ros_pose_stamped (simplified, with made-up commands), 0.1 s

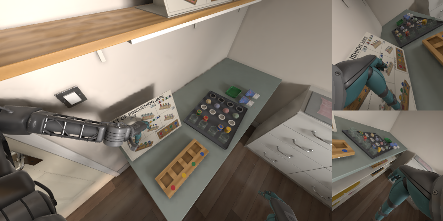R 383 -329 140, 0 0 -100, 100 1 0, 96, tips 15 -12 123, 21 106 124, 4 106 125, -13 107 122. L 393 285 165, 1 1 -100, -100 0 -1, 96, tips 15 12 123, 21 -106 124, 4 -106 125, -13 -107 122. Base. Head 30 53. Camera 225 37 751, 53 30 -79, 50 -87 0
right_pose: {position: {x: 0.3830, y: -0.3289, z: 0.1400}, orientation: {x: 0.704, y: 0.710, z: 0.002, w: 0.001}}
right_gripper: {position: 0.0960}
right_thumb: {thumb_x: 0.0150, thumb_y: -0.0121, thumb_z: 0.1231}
right_index: {index_x: 0.0211, index_y: 0.1057, index_z: 0.1242}
right_middle: {middle_x: 0.0040, middle_y: 0.1064, middle_z: 0.1253}
right_ring: {ring_x: -0.0125, ring_y: 0.1068, ring_z: 0.1216}
left_pose: {position: {x: 0.3932, y: 0.2849, z: 0.1652}, orientation: {x: -0.708, y: 0.706, z: 0.002, w: 0.007}}
left_gripper: {position: 0.0960}
left_thumb: {thumb_x: 0.0150, thumb_y: 0.0120, thumb_z: 0.1231}
left_index: {index_x: 0.0211, index_y: -0.1057, index_z: 0.1242}
left_middle: {middle_x: 0.0040, middle_y: -0.1062, middle_z: 0.1253}
left_ring: {ring_x: -0.0126, ring_y: -0.1069, ring_z: 0.1215}
base: {forward: 0.0000, left: 0.0000, turn_left: 0.000}
head: {pan: 0.521, tilt: 0.917}

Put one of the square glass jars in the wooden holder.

right_pose: {position: {x: 0.3833, y: -0.3291, z: 0.1402}, orientation: {x: 0.704, y: 0.710, z: 0.002, w: 0.001}}
right_thumb: {thumb_x: 0.0149, thumb_y: -0.0120, thumb_z: 0.1231}
right_index: {index_x: 0.0211, index_y: 0.1056, index_z: 0.1243}
right_middle: {middle_x: 0.0039, middle_y: 0.1063, middle_z: 0.1253}
right_ring: {ring_x: -0.0126, ring_y: 0.1067, ring_z: 0.1216}
left_pose: {position: {x: 0.3935, y: 0.2848, z: 0.1653}, orientation: {x: -0.708, y: 0.706, z: 0.002, w: 0.007}}
base: {forward: 0.0034, left: -0.0019, turn_left: 0.011}
